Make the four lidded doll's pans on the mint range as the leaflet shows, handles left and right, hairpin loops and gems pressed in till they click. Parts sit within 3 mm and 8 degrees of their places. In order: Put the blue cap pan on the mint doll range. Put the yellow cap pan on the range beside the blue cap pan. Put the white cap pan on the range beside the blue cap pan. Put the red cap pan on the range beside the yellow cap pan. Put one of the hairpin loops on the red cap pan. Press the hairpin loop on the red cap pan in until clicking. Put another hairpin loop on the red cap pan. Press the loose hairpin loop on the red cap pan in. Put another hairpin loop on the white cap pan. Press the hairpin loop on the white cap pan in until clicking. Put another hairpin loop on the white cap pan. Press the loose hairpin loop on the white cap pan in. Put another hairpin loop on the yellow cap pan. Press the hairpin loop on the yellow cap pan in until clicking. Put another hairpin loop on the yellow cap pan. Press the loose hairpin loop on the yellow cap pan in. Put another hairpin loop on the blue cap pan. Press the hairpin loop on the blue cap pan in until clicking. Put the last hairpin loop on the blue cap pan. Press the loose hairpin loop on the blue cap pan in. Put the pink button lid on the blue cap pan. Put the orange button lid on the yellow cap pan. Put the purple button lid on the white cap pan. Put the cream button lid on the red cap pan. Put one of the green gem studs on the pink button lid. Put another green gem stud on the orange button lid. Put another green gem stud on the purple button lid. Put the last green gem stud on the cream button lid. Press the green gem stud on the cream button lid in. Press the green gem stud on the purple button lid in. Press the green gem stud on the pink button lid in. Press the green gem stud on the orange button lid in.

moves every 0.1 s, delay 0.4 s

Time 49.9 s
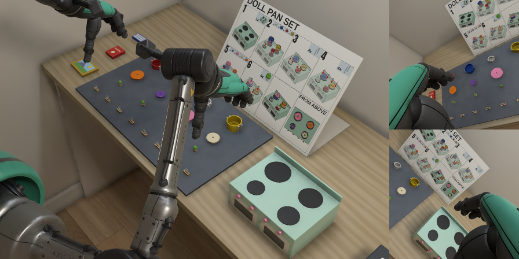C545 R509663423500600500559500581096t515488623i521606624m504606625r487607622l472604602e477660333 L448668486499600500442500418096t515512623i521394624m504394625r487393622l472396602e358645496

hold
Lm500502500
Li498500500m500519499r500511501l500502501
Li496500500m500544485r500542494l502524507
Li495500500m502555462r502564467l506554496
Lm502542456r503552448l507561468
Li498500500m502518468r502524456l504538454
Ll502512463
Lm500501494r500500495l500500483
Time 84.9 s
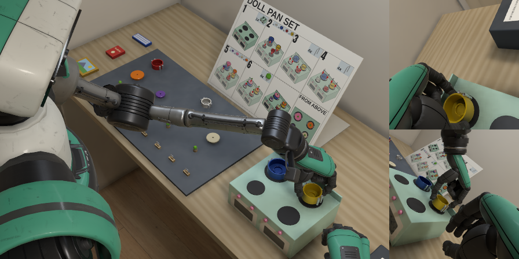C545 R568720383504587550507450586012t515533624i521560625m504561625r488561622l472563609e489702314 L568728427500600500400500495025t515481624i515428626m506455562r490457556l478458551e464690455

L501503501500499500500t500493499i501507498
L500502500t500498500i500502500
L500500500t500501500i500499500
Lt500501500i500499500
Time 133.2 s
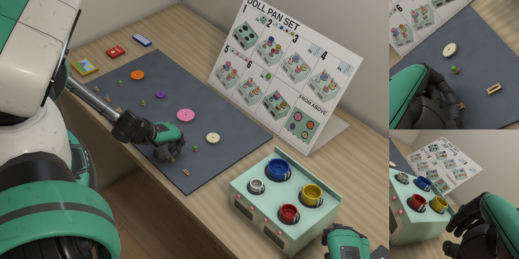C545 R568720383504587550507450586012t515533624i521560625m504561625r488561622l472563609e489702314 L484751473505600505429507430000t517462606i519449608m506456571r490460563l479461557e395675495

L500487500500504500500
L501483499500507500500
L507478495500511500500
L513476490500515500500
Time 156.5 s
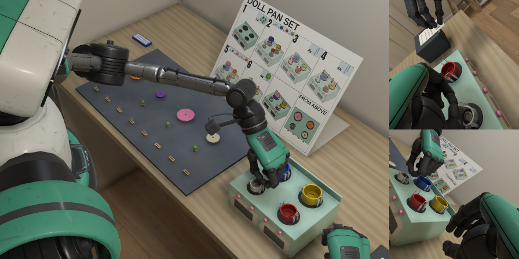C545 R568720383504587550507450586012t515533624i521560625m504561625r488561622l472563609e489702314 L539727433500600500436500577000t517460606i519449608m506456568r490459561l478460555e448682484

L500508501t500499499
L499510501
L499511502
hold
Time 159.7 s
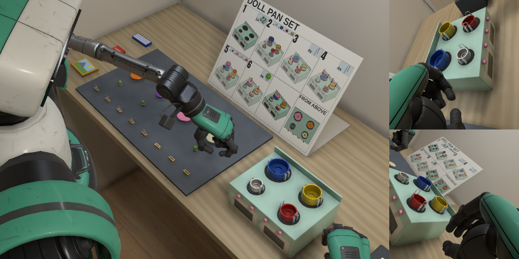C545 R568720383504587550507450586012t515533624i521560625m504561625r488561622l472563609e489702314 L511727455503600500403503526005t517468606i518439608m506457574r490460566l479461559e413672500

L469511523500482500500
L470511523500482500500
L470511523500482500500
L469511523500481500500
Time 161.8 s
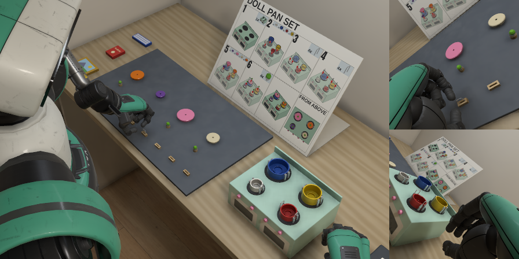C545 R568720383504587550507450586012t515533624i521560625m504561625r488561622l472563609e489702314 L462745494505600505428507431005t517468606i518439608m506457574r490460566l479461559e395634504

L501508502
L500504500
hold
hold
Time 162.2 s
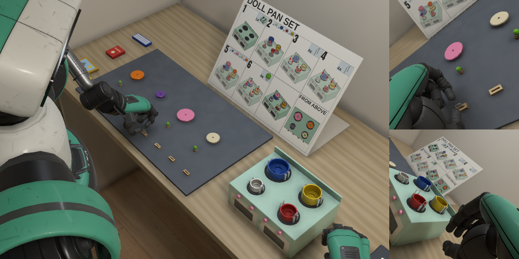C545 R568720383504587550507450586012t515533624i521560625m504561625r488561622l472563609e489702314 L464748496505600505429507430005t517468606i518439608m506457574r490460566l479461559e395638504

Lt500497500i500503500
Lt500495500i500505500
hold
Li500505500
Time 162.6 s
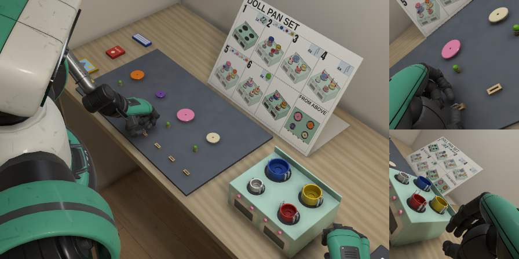C545 R568720383504587550507450586012t515533624i521560625m504561625r488561622l472563609e489702314 L465750497505600505429507430005t517468606i518439608m506457574r490460566l479461559e395641504

Li500505499
Lt500499500i501505499
Lt500498500
Lt500496500
Lt500501500i500499500
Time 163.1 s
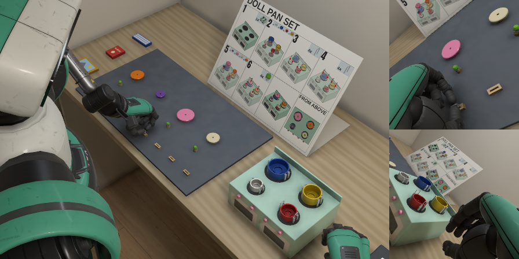C545 R568720383504587550507450586012t515533624i521560625m504561625r488561622l472563609e489702314 L465750497505600505429507430000t517463606i518443609m506457574r490460566l479461559e395641504

Lt500500499i500502499m500500499r500500499l500500499
Lm500500498r500500498l500500498
Lt500498499r500500497
Lm500499498
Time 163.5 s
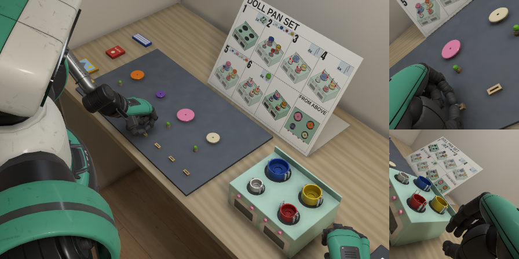C545 R568720383504587550507450586012t515533624i521560625m504561625r488561622l472563609e489702314 L465750497505600505429507430000t517461607i519447608m506457574r490460566l479461559e395641504

Lr500499498l500499499
hold
Lm500500499
L500496500
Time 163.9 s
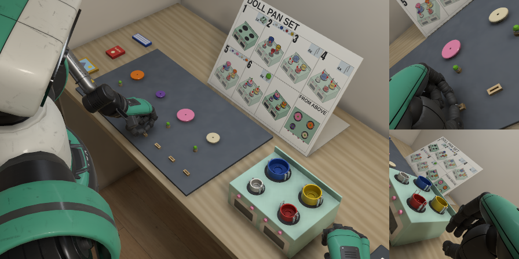C545 R568720383504587550507450586012t515533624i521560625m504561625r488561622l472563609e489702314 L465750497505600505429507430000t517462606i519448608m506457572r490460565l479461558e395641504

L500492500500501500500
L500486500500504500500
L502482498500507500500
L508479493500512500500
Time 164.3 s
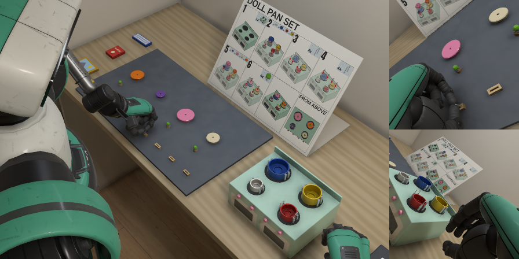C545 R568720383504587550507450586012t515533624i521560625m504561625r488561622l472563609e489702314 L465750497505600505429507430000t517461606i519448608m506456570r490459563l479460557e395640504

L515478487500516500500
L523482482500518500500
L528486477499518499500
L531488474499518499500
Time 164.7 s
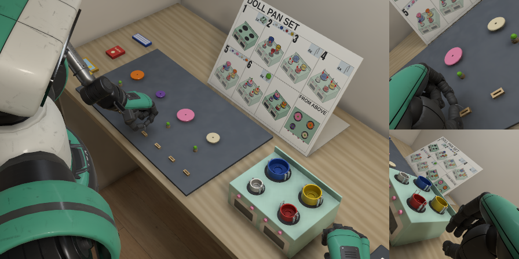C545 R568720383504587550507450586012t515533624i521560625m504561625r488561622l472563609e489702314 L466744496505600505424507436000t517461606i519448608m506456570r490459563l479460557e395634504

L532488474500519499500
L532488474500519499500
L532488474499518499500
L532488474499518499500
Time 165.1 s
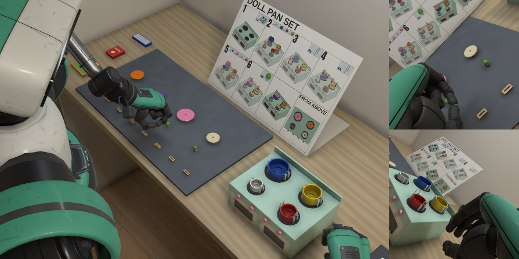C545 R568720383504587550507450586012t515533624i521560625m504561625r488561622l472563609e489702314 L476737487506600503409507458000t517461606i519448608m506456570r490459563l479460557e396631504

L532488475500518499500
L532488475500518499500
L532488474500519499500
L532488474500519499500
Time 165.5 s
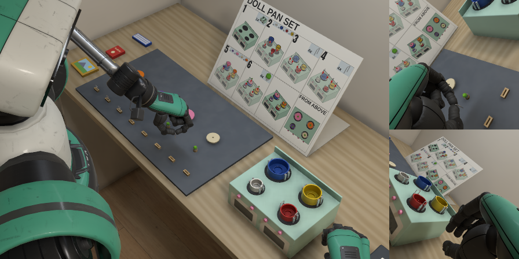C545 R568720383504587550507450586012t515533624i521560625m504561625r488561622l472563609e489702314 L491731474507600500401507488000t517461606i519448608m506456570r490459563l479460557e396645504

L532488474500519499500
L532488474500519499500
L531489474500518499500
L531491473500518500500
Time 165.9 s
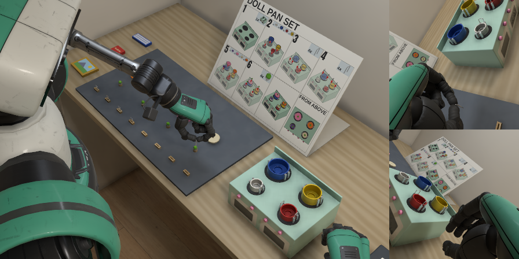C545 R568720383504587550507450586012t515533624i521560625m504561625r488561622l472563609e489702314 L505726463507600497401507515000t517461606i519448608m506456570r490459563l479460557e401665501

L532493473500518500500
L532496474500518499500
L530499475500517499500
L525505478500515499500
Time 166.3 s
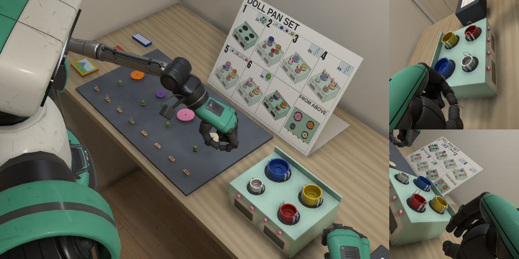C545 R568720383504587550507450586012t515533624i521560625m504561625r488561622l472563609e489702314 L517722453506600496408507539000t517461606i519448608m506456570r490459563l479460557e412674498

L519510483500511499500
L511514491500506499500
L503514497
L500509500
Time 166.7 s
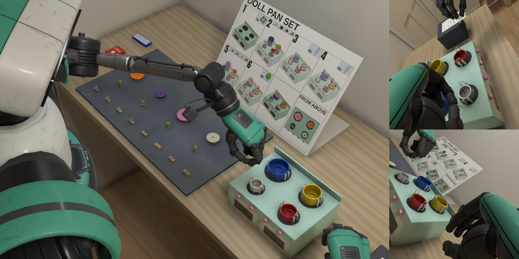C545 R568721383504587550507450586012t515533624i521560625m504561625r488561622l472563609e489702314 L530721442505600494422507562000t517461606i519448608m506456570r490459563l479460557e431682492

hold
hold
hold
hold
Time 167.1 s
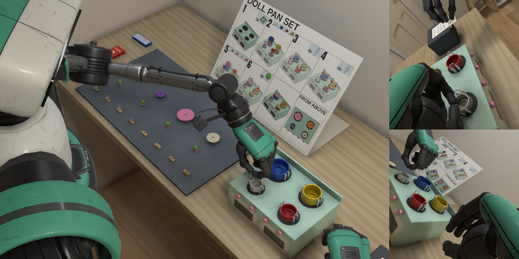C545 R568721383504587550507450586012t515533624i521560625m504561625r488561622l472563609e489702314 L534727438505600494427508568000t517461606i519448608m506456570r490459563l479460557e438685487

L499501500501500501500
L499503500
L500505500
L500505499
L500504499
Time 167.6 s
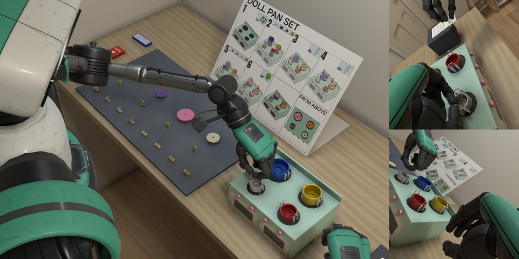C545 R568720383504587550507450586012t515533624i521560625m504561625r488561622l472563609e489702314 L534727438505600494427508568000t517461606i519448608m506456570r490459563l479460557e437685487

L500503500
hold
hold
L499499500
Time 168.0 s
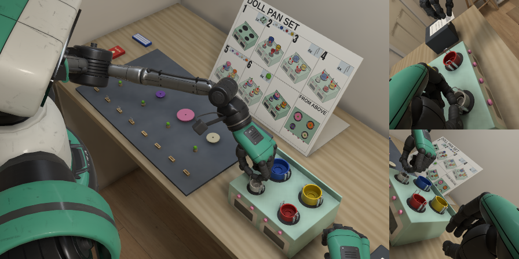C545 R568720383504587550507450586012t515533624i521560625m504561625r488561622l472563609e489702314 L534729438504600494427507568000t517461606i519448608m506456570r490459563l479460557e438686487

hold
Lt501499500
Lt500499500i500501500
Lt500501500i500499500
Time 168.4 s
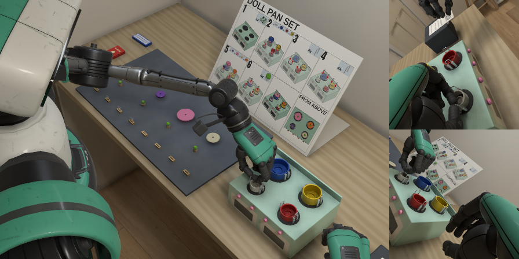C545 R568720383504587550507450586012t515533624i521560625m504561625r488561622l472563609e489702314 L534730438504600494427507568000t517461606i519448608m506456570r490459563l479460557e437686486

Lt500501500i500498500
Lt500502500i500498500
Lt500502500i500498500
Li499497500m500500501r500500501l500500501
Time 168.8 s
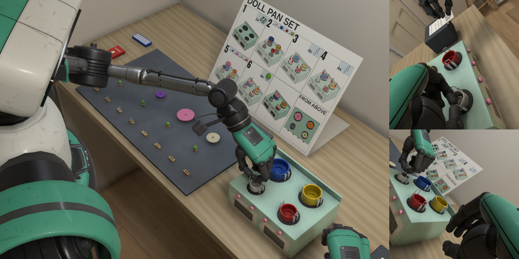C545 R568720383504587550507450586012t515533624i521560625m504561625r488561622l472563609e489702314 L534730438504600494427507568000t517462607i519448608m506456570r490459563l479460557e437686487

Lt500499500m500500502r500500502
Lt500499500
Li500499500m500500502r500500502l500500501
L499500501m500500502
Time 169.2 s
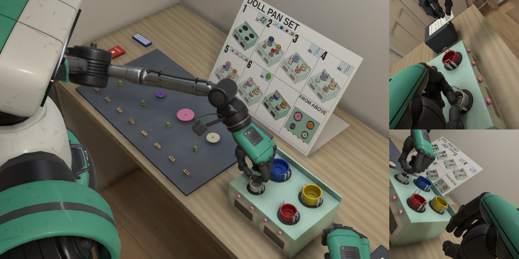C545 R568720383504587550507450586012t515533624i521560625m504561625r488561622l472563609e489702314 L534730438504600494427507568000t517464607i519445608m506456570r490459563l479460557e437686487

hold
L499499501l500501501
L499499501
L499499501
L499496500l501500501
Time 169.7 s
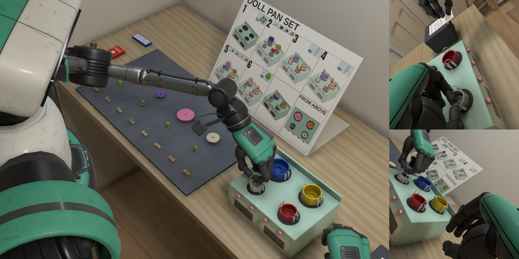C545 R568720383504587550507450586012t515533624i521560625m504561625r488561622l472563609e489702314 L534730439504600494427507568000t517463607i519443608m506456574r490459565l478460558e437686487

L499493500t500497500i500503500
L500494501501501500500t500495500i500505500
L500496501502503501500
L500498500502504501500t500496500i500504500
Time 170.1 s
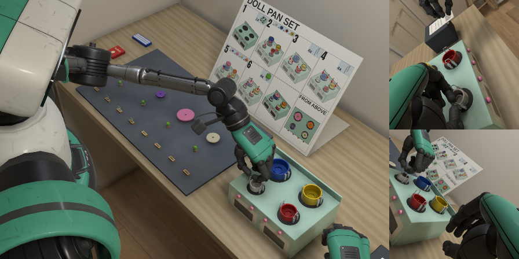C545 R568720383504587550507450586012t515533624i521560625m504561625r488561622l472563609e489702314 L533730439504600494427507568000t517463607i519443608m506456574r490459566l478461559e437686487

L501499500501503501500t501498498i501503498l500500499
L501499500501503501500t501498498m500500498r500500498l500500497
L500499501502504501500t501498498i501503498m500500497r500500497
L500499501502504501500m500500497
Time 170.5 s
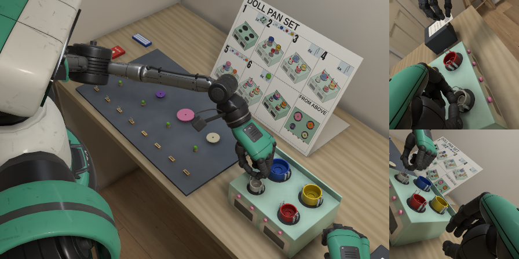C545 R568720383504587550507450586012t515533624i521560625m504561625r488561622l472563609e489702314 L533727439503600496429505570000t517459607i519447608m506456574r490459566l479461560e438685487

L500499500501504501500m500500497r500500497l500499498
L500499500501503501500m500500497
L500500501501503501500
Ll500500499
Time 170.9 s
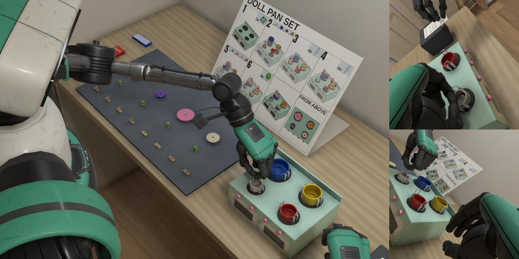C545 R568720383504587550507450586012t515533624i521560625m504561625r488561622l472563609e489702314 L533727440501600498433502574000t518459606i519448608m507456571r490459563l479461557e440684487

hold
hold
L500502500
L499504500i500502499
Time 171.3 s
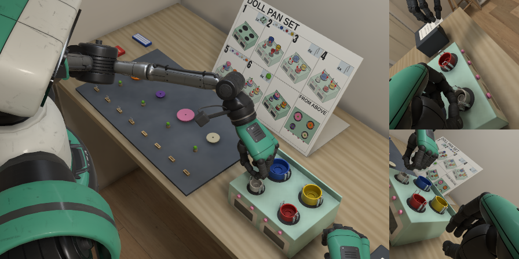C545 R568720383504587550507450586012t515533624i521560625m504561625r488561622l472563609e489702314 L534727440500600499436500577000t518459606i520448608m507456568r490459561l479460556e441684487

L500505500
L500505501
L500506501t500498499
L499508501501500500500
L499510501t500498499i500501500
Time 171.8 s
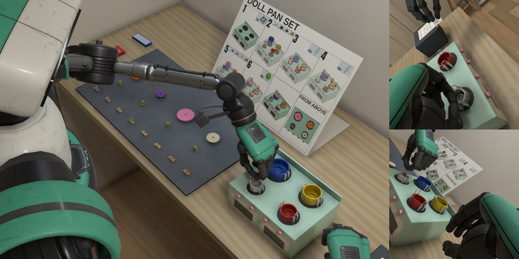C545 R568720383504587550507450586012t515533624i521560625m504561625r488561622l472563609e489702314 L533728440500600499436501577000t518459606i519448608m507456568r490459561l478460555e441684486

L499512502t500499499
hold
Li500500502
Li500500502
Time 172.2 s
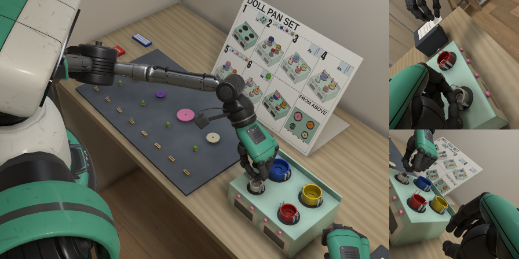C545 R568720383504587550507450586012t515533624i521560625m504561625r488561622l472563609e489702314 L534729440501600499436501577000t517459606i519448606m507456568r490459561l478460555e441684486

L498509502
L498505501
L499500500
L499495500
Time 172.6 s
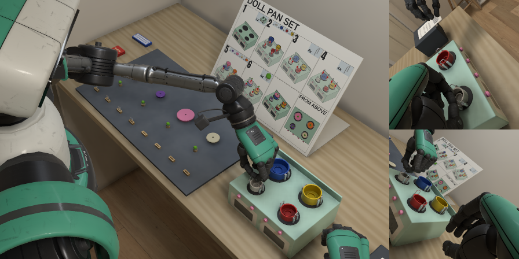C545 R568720383504587550507450586012t515533624i521560625m504561625r488561622l472563609e489702314 L534730440501600499436501577000t518460605i520448605m507456568r490459561l478460555e441684486

L499492500
L500493499
L500496499
hold
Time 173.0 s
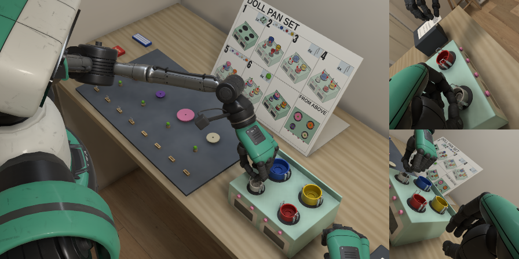C545 R568721383504587550507450586012t515533624i521560625m504561625r488561622l472563609e489702314 L534729440501600500436501577000t517460605i520448606m507456568r490459561l478460555e441684486

hold
L499496501500498500500
L497492502500495500500t500501500i500499500m500500501r500500501l501500501
L491492507500492500500t500505501i499494501m500500504r500500502l501501502
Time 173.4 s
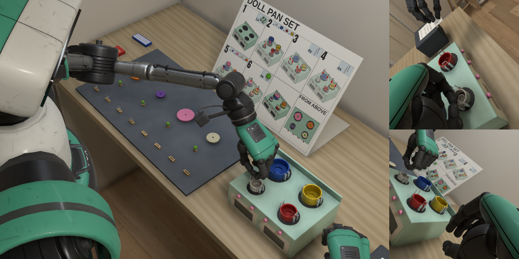C545 R568720383504587550507450586012t515533624i521560625m504561625r488561622l472563609e489702314 L534727440500600500436500577000t517460605i520448607m507456568r490459561l478460555e441684487

L484495513500489499500t500508502i499491501m500500506r500501503l500501504
L475499520499486499500t500507500i499492500r500501503l500501504
L469501525499483500500t500504500l500500502
L467503527500482500500r500500502l500500501
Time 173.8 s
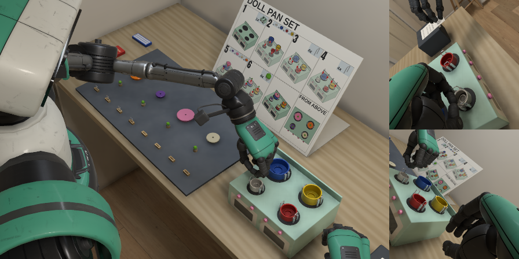C545 R568720383504587550507450586012t515533624i521560625m504561625r488561622l472563609e489702314 L533725440500600500434500575000t517460605i520447607m507456568r490459561l479460555e441683487

L468505526500482499500i499501500
L468508525500482499500
L468509525500482500500i500501500
L467510526500483500500
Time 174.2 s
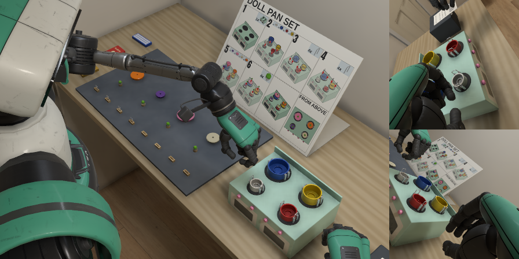C545 R568720383504587550507450586012t515533624i521560625m504561625r488561622l472563609e489702314 L522724450502600500418501557005t517467606i518438608m507456574r491460565l479461559e422679496

L467510526500483500500
L467510526500482500500
L468510525500482500500
L468510525499482500500
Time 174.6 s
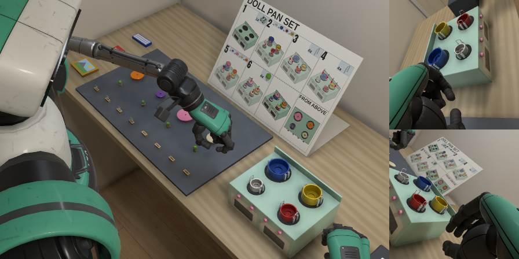C545 R568720383504587550507450586012t515533624i521560625m504561625r488561622l472563609e489702314 L510727459503600501406503535005t517468606i518439608m507456574r491460566l479461560e408671500

L468510524499482500500
L467510524500482500500
Re501500500 L467509524500482500500e499466499
L467509526500481500500
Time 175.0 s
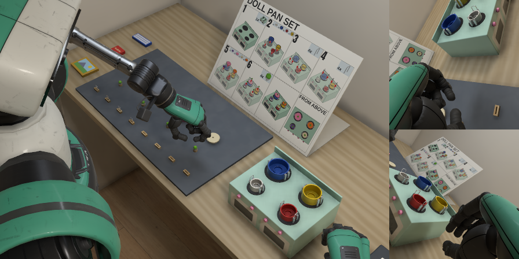C545 R568720383504587550507450586012t515533624i521560625m504561625r488561622l472563609e489702314 L495732471504600502401504509005t517468606i518439608m507456574r491460566l479461560e397654503

L468509526500481500500
L467510525500482500500
L468510525500482499500
L468510526500481499500
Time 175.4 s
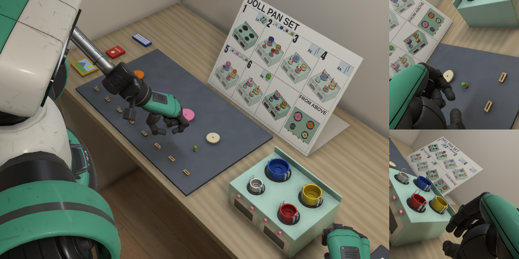C545 R568721383504587550507450586012t515533624i521560625m504561625r488561622l472563609e489702314 L482736481504600502402505483005t517468606i518439608m507456574r491460566l479461560e396635504

L468510525500481500500
L470509523500483500500
L473508521500485500500
L480506516500489500500
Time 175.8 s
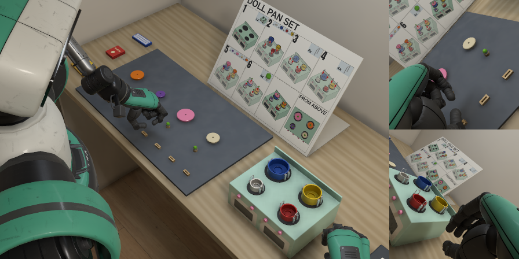C545 R568720383504587550507450586012t515533624i521560625m504561625r488561622l472563609e489702314 L466740494506600504412507453005t517468606i518439608m507456574r491460566l479461560e394627503

L488504509500493500500
L494502504
L498500501
hold
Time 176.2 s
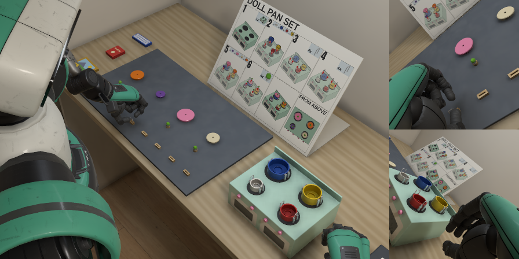C545 R568720383504587550507450586012t515533624i521560625m504561625r488561622l472563609e489702314 L455744503506600504424507435005t517468606i518439608m507456574r491460566l479461560e393626502

hold
L503502502
L505504504
L507508506500499500500
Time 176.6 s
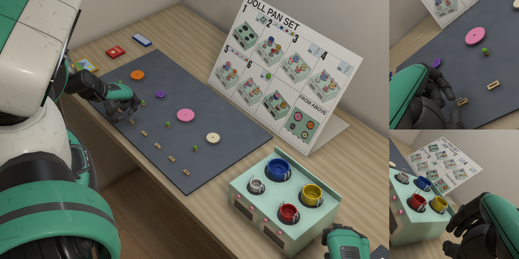C545 R568720383504587550507450586012t515533624i521560625m504561625r488561622l472563609e489702314 L452745506506600505428507431005t517468606i518439608m507456574r491460566l479461560e392625502

L508511507
L505511505
L502509502
hold
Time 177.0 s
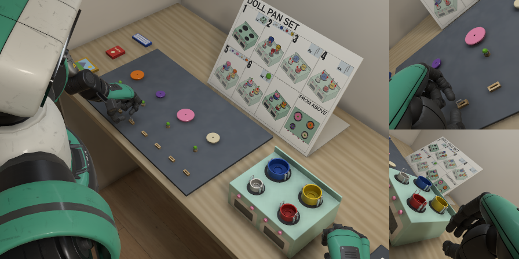C545 R568720383504587550507450586012t515533624i521560625m504561625r488561622l472563609e489702314 L453746506505600505428507431005t517468606i518439608m507456574r491460566l479461560e393627502

L500501500
hold
Lt500495500i500505500
hold
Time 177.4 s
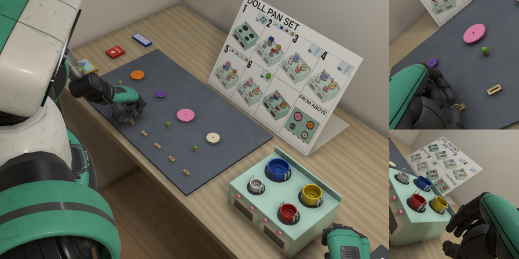C545 R568720383504587550507450586012t515533624i521560625m504561625r488561622l472563609e489702314 L455750508505600505429507430005t517468606i518439608m507456574r491460566l479461560e393632503

Li500505500
Li500505500
Lt500499500i500505500
Lt500499500i501505500
Lt500498500
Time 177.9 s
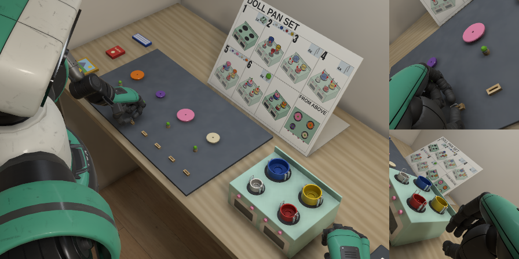C545 R568720383504587550507450586012t515533624i521560625m504561625r488561622l472563609e489702314 L455751509505600505429507430000t517464606i518442608m507456574r491460566l479461560e393633503

Lt500499500i500501500
Lt500499499i500501499m500500499r499499499l500500499
Lm500500498r499499498l500500498
Lt500498499i500503498m500500497
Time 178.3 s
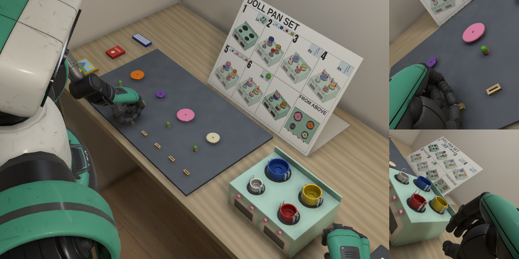C545 R568720383504587550507450586012t515533624i521560625m504561625r488561622l472563609e489702314 L455751508505600505429507430000t517462607i519448608m507456574r491460566l479461560e393633503

Lr500500498l501499498
hold
Lm500500499
hold
